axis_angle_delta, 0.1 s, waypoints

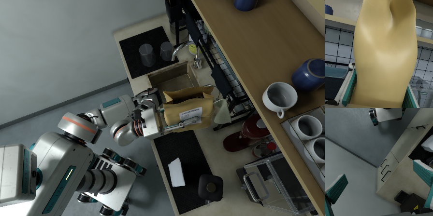R 442 -189 1484, 0 1 -100, 0 100 1, 144. L 531 478 1530, 77 61 19, 63 -78 0, 53. Camera 603 249 2186, -24 29 -93, 90 42 -10

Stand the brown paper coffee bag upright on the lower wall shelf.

right position: -0.1 0.0 0.0; rotation: -0.99 -0.16 -0.04 0.3; gripper: 14.4
left position: -4.8 3.1 11.1; rotation: 0.32 -0.33 -0.89 3.2; gripper: 4.6
